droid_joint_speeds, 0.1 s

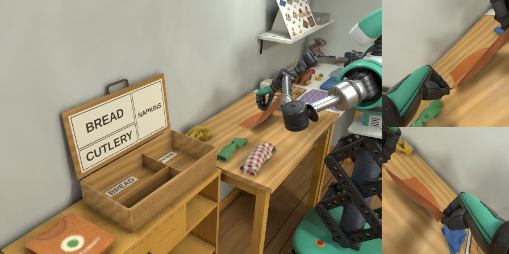R joints 66 50 -67 124 42 -79 58, 472 -99 953, 2 1 -100, 98 19 2, 0, tips 12 40 124, 17 51 126, 5 46 123, -13 47 122, -28 49 109. L joints 63 55 -64 125 45 -77 55, 471 130 950, 0 0 -100, -98 18 0, 0, tips 13 -43 125, 17 -53 126, 3 -47 126, -13 -47 121, -27 -49 109. Torso joints 272. Base. Camera -218 1688 1712, 53 -71 -46, -80 -59 0

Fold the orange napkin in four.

[-0.19, 0.12, -0.08, 0.30, -0.23, -0.01, 0.21, 0.99, 0.000, 0.000, 0.000, 0.000, 0.000, 0.000, 0.000, 0.000, 0.000, 0.000, 0.000, 0.000, 0.000, 0.000, 0.000, -0.23, 0.19, -0.07, 0.33, -0.23, 0.05, 0.21, 1.00, 0.000, 0.000, 0.000, 0.000, 0.000, 0.000, 0.000, 0.000, 0.000, 0.000, 0.000, 0.000, 0.000, 0.000, 0.000, 0.000, 0.000, 0.000, 0.00]
